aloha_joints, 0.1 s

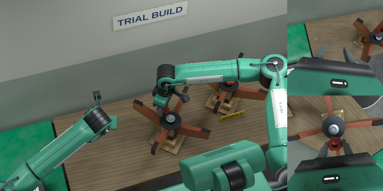R joints 99 24 -105 95 -82 78 -157, 593 -63 1003, -1 1 -100, -71 70 1, 46. L joints 73 52 -67 125 -115 85 47, 559 188 1071, 46 -17 -87, -37 -93 -2, 58. Torso joints 672. Base. Camera -244 327 2368, 55 -20 -81, -32 -95 2
[1.280, 0.913, -1.162, 2.189, -2.010, 1.476, 0.816, 0.53, 1.735, 0.420, -1.838, 1.651, -1.428, 1.356, -2.735, 0.42, 0.672, 0.000, 0.000, 0.000]

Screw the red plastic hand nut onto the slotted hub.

[1.281, 0.912, -1.163, 2.190, -2.010, 1.477, 0.817, 0.53, 1.737, 0.445, -1.842, 1.688, -1.436, 1.351, -2.723, 0.33, 0.672, 0.000, 0.000, 0.000]
